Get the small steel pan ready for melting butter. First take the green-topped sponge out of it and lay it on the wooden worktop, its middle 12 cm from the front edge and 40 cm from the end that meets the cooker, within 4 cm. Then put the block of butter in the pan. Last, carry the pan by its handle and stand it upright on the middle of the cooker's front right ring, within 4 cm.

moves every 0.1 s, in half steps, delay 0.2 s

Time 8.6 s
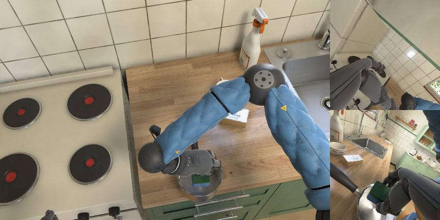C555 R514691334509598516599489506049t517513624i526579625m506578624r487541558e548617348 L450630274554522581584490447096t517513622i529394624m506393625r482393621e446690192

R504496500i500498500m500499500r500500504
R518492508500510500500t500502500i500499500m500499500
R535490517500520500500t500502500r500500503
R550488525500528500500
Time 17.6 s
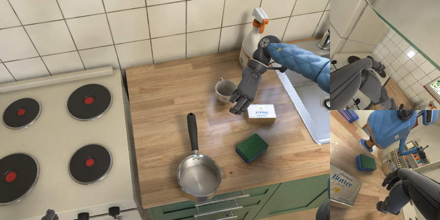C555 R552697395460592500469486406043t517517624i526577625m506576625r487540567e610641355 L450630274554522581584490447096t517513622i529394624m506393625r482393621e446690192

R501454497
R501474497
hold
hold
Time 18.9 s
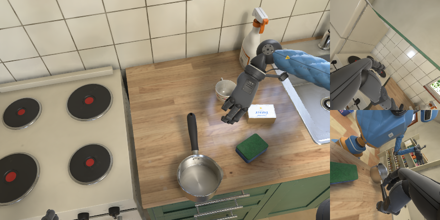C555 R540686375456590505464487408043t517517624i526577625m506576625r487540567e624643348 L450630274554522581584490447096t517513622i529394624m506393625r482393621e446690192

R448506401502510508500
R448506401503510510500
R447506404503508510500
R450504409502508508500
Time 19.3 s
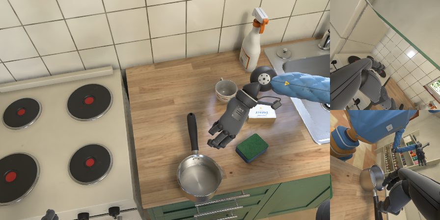C555 R527688352451587511457488410043t517517624i526577625m506576625r487540567e629645345 L450630274554522581584490447096t517513622i529394624m506393625r482393621e446690192

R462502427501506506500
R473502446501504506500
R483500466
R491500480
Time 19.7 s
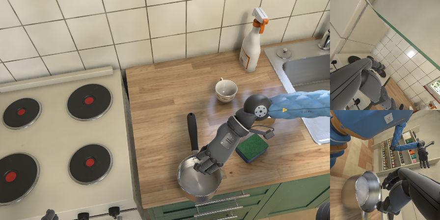C555 R518690337448584515453487412043t517517624i526577625m506576625r487540567e627644346 L450630274554522581584490447096t517513622i529394624m506393625r482393621e446690192

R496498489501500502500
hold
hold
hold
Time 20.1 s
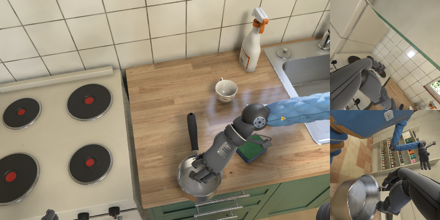C555 R515690332447583517453487413043t517517624i526577625m506576625r487540567e625644347 L450630274554522581584490447096t517513622i529394624m506393625r482393621e446690192

R517496518505502497500t500495500i500505500m500505500
R536494540508502493500t500489500i501511500m500511500
R552492558510502492500t500484500i501515500m500516500
R560492567511500491500t500486500i501514500m500514500
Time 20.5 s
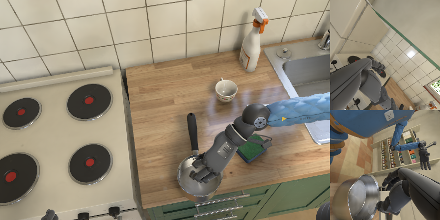C555 R516690334448583518452489413045t517516624i526577625m506577625r487540567e626644347 L450630274554522581584490447096t517513622i529394624m506393625r482393621e446690192

R566496571510498490500i501508500
R567498573510496490500
R569500572509494491500e515512482
R571502571504492491500
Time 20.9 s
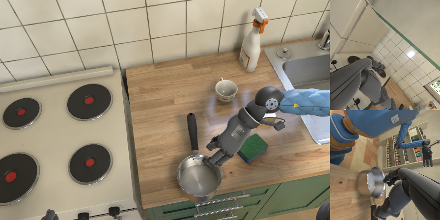C555 R531689350453585525452499412079t517499624i528594625m506594625r487540567e635646340 L450630274554522581584490447096t517513622i529394624m506393625r482393621e446690192

R571504571502488492500
R573506570500486491500
R574506569498486492500
R573510567497484490500
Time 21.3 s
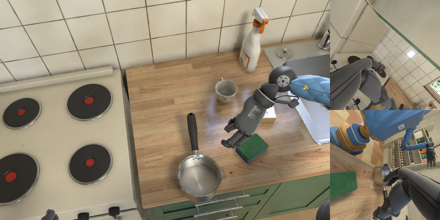C555 R546690366456587524459504409080t517499624i528594625m506595625r487540567e637647338 L450630274554522581584490447096t517513622i529394624m506393625r482393621e446690192

R575514566495480491500
R575514566492478493500
R577518565489476492500
R575518561487474493500
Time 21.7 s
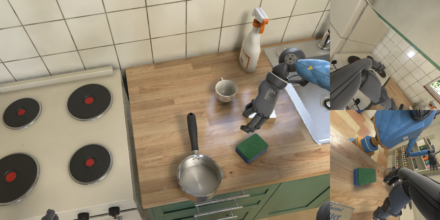C555 R561693379458589516470503405080t517499624i528594625m506595625r487540567e635646340 L450630274554522581584490447096t517513622i529394624m506393625r482393621e446690192

R566518553487476493500
R553516542490480494500
R536510528493486495500
R522504515495492496500
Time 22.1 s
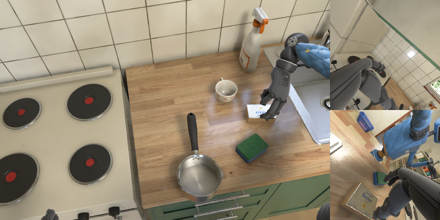C555 R577697392459591499488494401080t517499624i528594625m506595625r487540567e623644349 L450630274554522581584490447096t517513622i529394624m506393625r482393621e446690192

R512500505
R505500502501498497500
hold
hold
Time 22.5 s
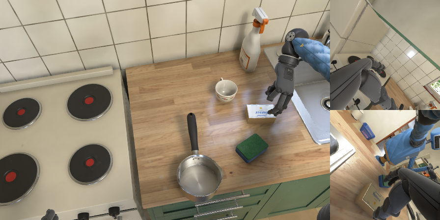C555 R583699396461592492495489401080t517499624i528594625m506595625r487540567e614644353 L450630274554522581584490447096t517513622i529394624m506393625r482393621e446690192

hold
R492518498500498500500
R482540501e466506512
R477548499
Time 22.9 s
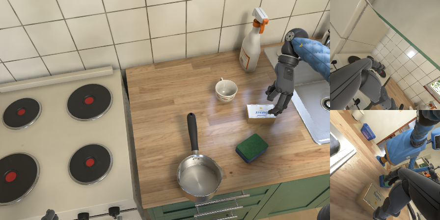C555 R583700397462592492495490401080t517499624i528594625m506595625r487540567e612644354 L450630274554522581584490447096t517513622i529394624m506393625r482393621e446690192

R477546496t500502500i500498500m500497500
R484542491t500504500i500496500m500495500
R489530492t500504500i500496500
R493514495t500504500i500496500m500496500
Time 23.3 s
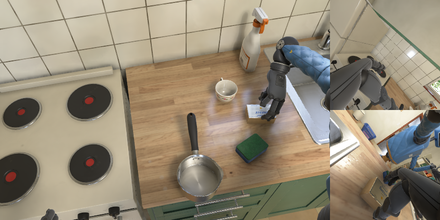C555 R578710397462592492496489401079t517499624i528594625m506594625r487540567e607646356 L450630275554522581584490447096t517513622i529394624m506393625r482393621e446690192

Ri500499500m500498500
Rt500512500i500494500m500494499r500500498
Rt501519499i499491500m500490499r500500497
Rt501527498i499487500m500486498r500500497
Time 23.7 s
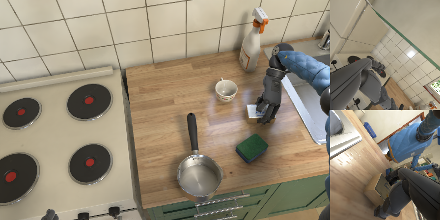C555 R577714397462592492496489401069t517504624i527590625m506590625r487540567e606648356 L450630274554522581584490447096t517513622i529394624m506393625r482393621e446690192

Rt502528496i499487500m500486498r500500497
Rr500500497
R500492496t503531493i499482498m500481496r500500497
R499468494r500500497
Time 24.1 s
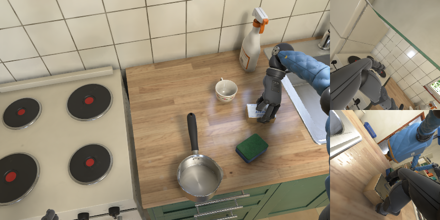C555 R577714397462592492496490401057t517512624i527585625m506586624r487540563e606648356 L450630274554522581584490447096t517513622i529394624m506393625r482393621e446690192

R498442492r500500497
R493420488t503532493m500482497
R489410483r500501498
R490424485
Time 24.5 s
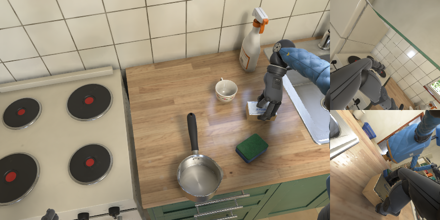C555 R576709396462592492496490401056t517511624i527584625m506584624r487540560e609645355 L450630275554522581584490447096t517513622i529394624m506393625r482393621e446690192

R493448488
R495474491r500501499
R500490496
hold
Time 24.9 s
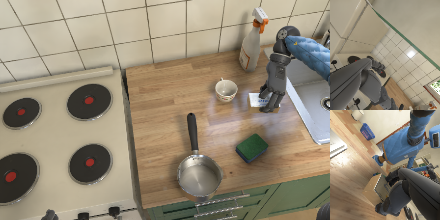C555 R574693394462592492496490401056t517511624i527584625m506584625r487541558e615642353 L450630274554522581584490447096t517513622i529394624m506393625r482393621e446690192

hold
R479494475499500498500
R457492451500504496500
R440490433500506496500
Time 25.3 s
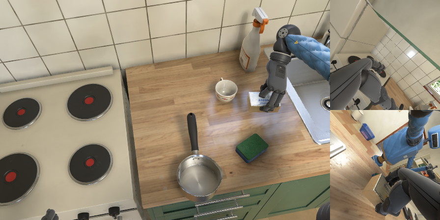C555 R574693394462592492496490401056t517511624i527584625m506584625r487542557e615642353 L450630274554522581584490447096t517513622i529394624m506393625r482393621e446690192

R431490424500508496500
R424490421500508496500
R423490419498508496500
R425492418497508495500
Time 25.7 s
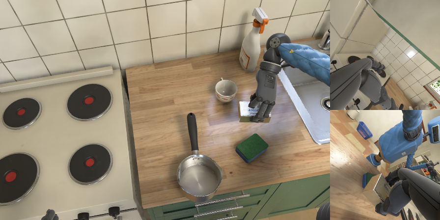C555 R560692379466594494491490401056t517511624i527584625m506584625r487542557e622643349 L450630274554522581584490447096t517513622i529394624m506393625r482393621e446690192

R425492418497508495500
R422490417498508496500
R422490417498508496500
R423492419500508496500e467490518
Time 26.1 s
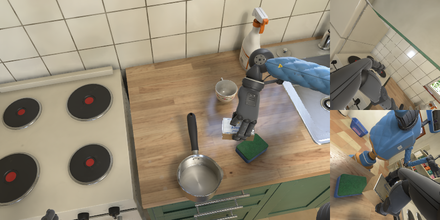C555 R546692365469595494486489402056t517511624i527584625m506584625r487542557e621643350 L450630274554522581584490447096t517513622i529394624m506393625r482393621e446690192

R423492419500508496500e458484519 Le502500499
R426490420498508496500e451484523
R430490422498508496500e447486520
R442492436498506496500
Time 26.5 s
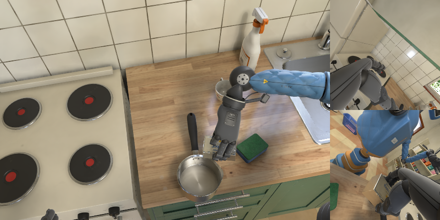C555 R529691348473596496479490403056t517511624i527583625m506584625r487542557e615641353 L450630274554522581584491447096t517513622i529394624m506393625r482393621e446690192

R458494452499504498500
R473494472
R485494481500502500500
hold
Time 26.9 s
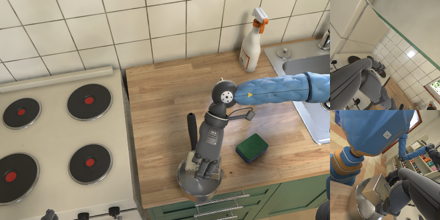C555 R517690334476597496475490404056t517511624i527583625m506584625r487542557e606638356 L450630274554522581584490447096t517513622i529394624m506393625r482393621e446690192

hold
R499496498
hold
R501498497
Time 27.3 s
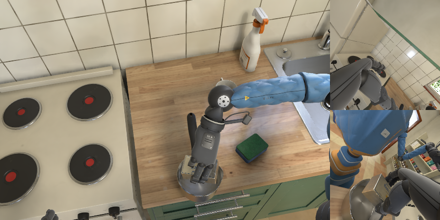C555 R514690332476597496474490404056t517511624i527583625m506584625r487542557e604638357 L450630274554522581584490447096t517513622i529394624m506393625r482393621e446690192

R502510499
R504522500
R504526500
R502524499
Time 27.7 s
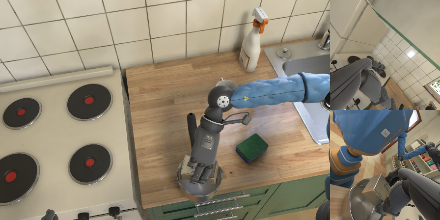C555 R514691332476597496474490404056t517511624i527583625m506584625r487542557e604638357 L450630274554522581584490447096t517513622i529394624m506393625r482393621e446690192

R496522497
R493520499
R497520499501500506500
R503522496502500512500
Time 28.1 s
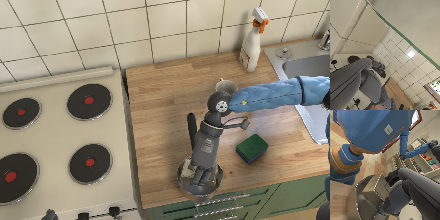C555 R514698333476597496474490404056t517511624i527583625m506584625r487542557e603640357 L450630274554522581584490447096t517513622i529394624m506393625r482393621e446690192

R509528495505500518500
R511536496506500519500
R509538495504500516500
R506534494503500510500
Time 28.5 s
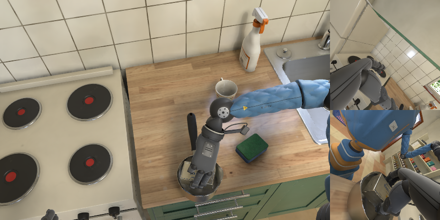C555 R514705333467594498475490404056t517511624i527583625m506584625r487542557e607643356 L450630274554522581584490447096t517513622i529394624m506393625r482393621e446690192

R503526496501500506500
R502518499t501525496i499488499m500487498
Rt500509500i500496500m500495500
R503500496t500499500i500501500m500501500
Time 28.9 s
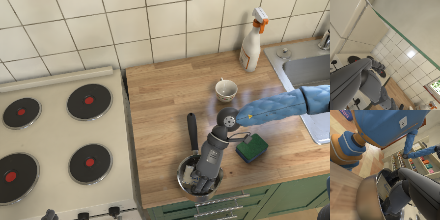C555 R515712333460592500476489404056t517511624i527583625m506584625r487542557e608645356 L450630274554522581584490447096t517513622i529394624m506393625r482393621e446690192

Rt501499500i500501500m500501500
Rt501499500i500502500m500502500
Rt501499500i500502500m500502500
Rt501494500i501506500m500505500r500499501
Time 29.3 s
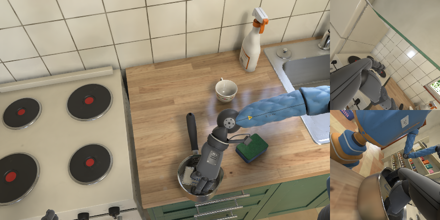C555 R515713333460592500476489404061t516508624i527586625m506586625r487542557e608645356 L450630274554522581584490447096t517513622i529394624m506393625r482393621e446690192

Rt501493500r500499505
Ri500503500m500503500
Ri500499500r500499506
Rt501499500i500501500m500500499r500499506
Rt501506500i500498500m500498499r500499503
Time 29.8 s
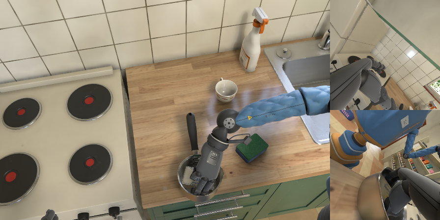C555 R515713333460592500476490404070t516503624i528590625m506588625r487541562e608645356 L450630274554522581584490447096t517513622i529394624m506393625r482393621e446690192

Rt502513500i500495500m500495499r500501499
Rt502517499i499492500m500493499r500500497
Rt501511500m500493500r500500497
Rt500502500i500498500m500495500r500500497
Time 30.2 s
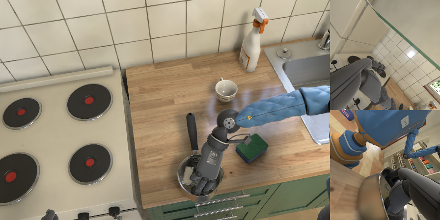C555 R515713333460592500476489404059t517510624i527586625m506586624r487541564e608645356 L450630274554522581584490447096t517513622i529394624m506393625r482393621e446690192

Rt500496500i500501500m500498501r500500497
Rm500498500r500501499
Rr500500502
R500492500
R500466500r500500504
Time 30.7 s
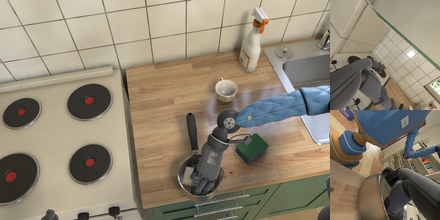C555 R515713332460592500476489404062t517508624i527586625m506586625r487541560e608645356 L450630274554522581584490447096t517513622i529394624m506393625r482393621e446690192

R501436497r500500503
R501410497t500498500i500502500m500503500
R502398499498502501500t500501500i500498500m500498500r500500502
R503416510491514500500t500507500i500495500m500495500
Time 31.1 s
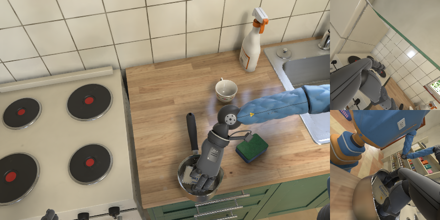C555 R515704333460592500476489404062t517507624i527587625m506584624r487541565e611643355 L450630274554522581584490447096t517513622i529394624m506393625r482393621e446690192

R505446522483526502500t500509500i499491500m500495500
R506474531480532504500t500503500i500496500m500495500
R506492531480532504500t500503500i500496500
R505502529481532503500m500499500
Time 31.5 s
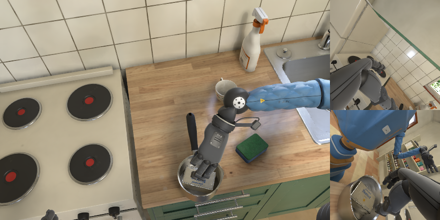C555 R515689335459591498466483407053t517512624i527582625m506581624r487541566e615642353 L450630274554522581584490447096t517513622i529394624m506393625r482393621e446690192

R506506528481532503500t501510499i500494499m500496499r500500498
R506506528481532503500t500502500i500499500m500499500r500499500
R506506528480534504500t500507499i500496500m500496500r500500499
R506506528480534504500t499497500i500502500m500501501r500500501
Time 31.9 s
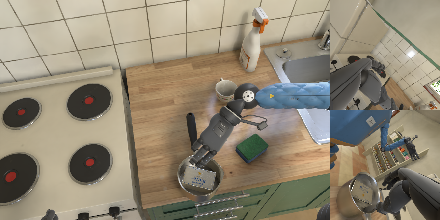C555 R516689342456589495446469422046t517516624i526578625m506578624r487541566e622643349 L450630274554522581584490447096t517513622i529394624m506393625r482393621e446690192

R508504527481532503500r500500501
R507504526481532503500t500496500
R506504527482532505500m500501500e517508486
R506506527482532505500e516510487
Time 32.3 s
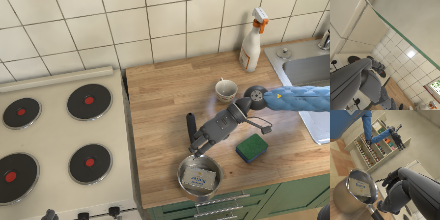C555 R518691350451587493428455447044t517517624i526578625m506577625r487540566e628644345 L450630274554522581584490447096t517513622i529394624m506393625r482393621e446690192

R506504528481532503500e514508488
R506504528481532503500e512504489
R506504527482530505500e510504490
R504504520486524503500e508506493
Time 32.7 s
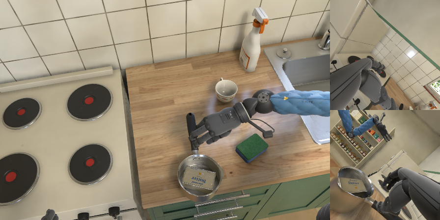C555 R519693357447584493420447473046t517516623i526578624m506578625r487540567e632646343 L450630274554522581584490447096t517513622i529394624m506393625r482393621e445690192

R505502513489518501500
R502500508494512501500
R502498504496506502500
hold
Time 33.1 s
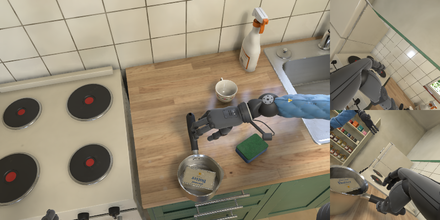C555 R520694361444583493418444492046t517516623i526578624m506578625r487540567e634647341 L450630274554522581584490447096t517513622i529394624m506393625r482393621e445690192

hold
hold
R488514500
R476532502
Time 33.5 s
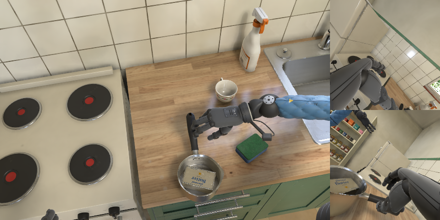C555 R520694362443582493418443494046t517516623i526578624m506578625r487540567e634647341 L450630274554522581584490447096t517513622i529394624m506393625r482393621e445690192

R470540500
R472540495t500503500i500498500m500497500
R477532495502500499500t500505500i500495500m500495500
R483524494t500505500m500494500
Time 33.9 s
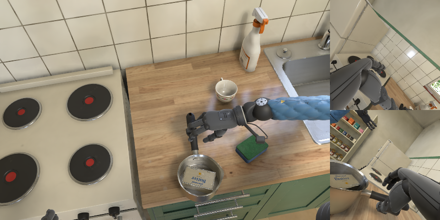C555 R516701362443582493418443494046t517516623i526578624m506578625r487540567e629647345 L450630274554522581584490447096t517513622i529394624m506393625r482393621e445690192

R491512496t500504500i500495500m500495500
R498502496t500504500i500496500
Rt500506499m500496499r500500499
Rt501515497i499493499m500492498r500500497
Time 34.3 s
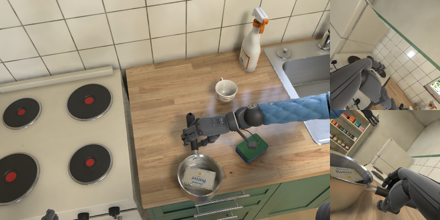C555 R511707362444582494418443493035t517521624i526572624m506571625r487540567e623646349 L450630274554522581584490447096t517513622i529394624m506393625r482393621e445690192

Rt502523493i499489497m500488495
Rt503527490i499485496m500486495r500500497
Rt502522492i499488497m500488496r500500497
R499490498t503521492m500488496r500500497
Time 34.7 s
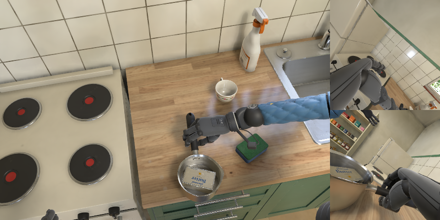C555 R512707362444582494418443493013t517534621i525563623m506564623r487540564e623646349 L450630274554522581584490447096t517513622i529394624m506393625r482393621e445690192

R499478498496498500500t503523491i499491497m500487495r500500497
R501466497493498499500t504524490i499490497m500487495r500500497
R501454497t505526489r500501498
R500448496m500489495r500501498
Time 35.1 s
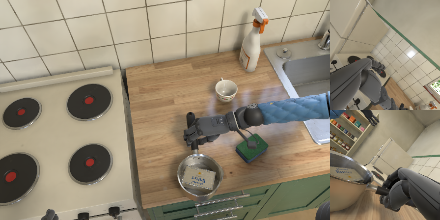C555 R511706362444582493418443493011t516534621i525560623m506561623r487541560e623646349 L450630274554522581584490447096t517513622i529394624m506393625r482393621e445690192

R500452496i499492497r500501498
R501460497
R503474496493500499500
hold
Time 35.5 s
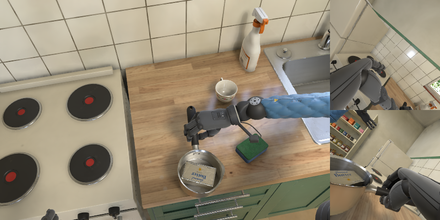C555 R511696362444582492418443493010t515533622i525559623m506560623r486543558e626646346 L450630274554522581584490447096t517513622i529394624m506393625r482393621e445690192

hold
Rt507528488m500490495r500500498
R495494498496502500500
R471492502495510498500
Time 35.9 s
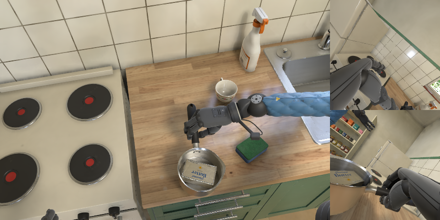C555 R512695362444582491418443494011t515533622i525559623m506560623r486543558e627646346 L450630274554522581584490447096t517513622i529394624m506393625r482393621e445690192

R441492505493520499500
R414490509493528499500
R399492512495534498500
R392492511495538498500
